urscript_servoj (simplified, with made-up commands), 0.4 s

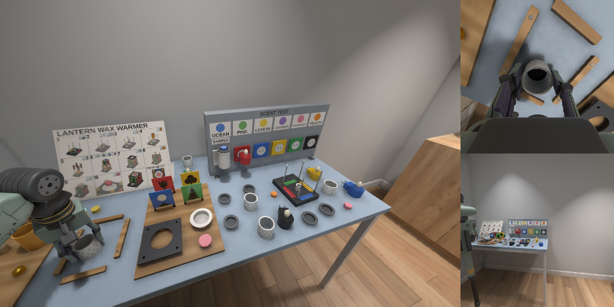R joints -92 97 77 108 84 97 131, 615 298 41, 8 6 -99, 53 -85 0, 50. Torso joints 544. Base. Camera 242 -28 498, 82 -27 -51, -31 -95 0
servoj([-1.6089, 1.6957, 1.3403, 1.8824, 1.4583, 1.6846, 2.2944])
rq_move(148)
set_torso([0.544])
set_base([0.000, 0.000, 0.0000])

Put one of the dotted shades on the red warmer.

servoj([-1.5472, 1.7749, 1.2474, 1.9062, 1.3554, 1.7402, 2.2264])
rq_move(152)
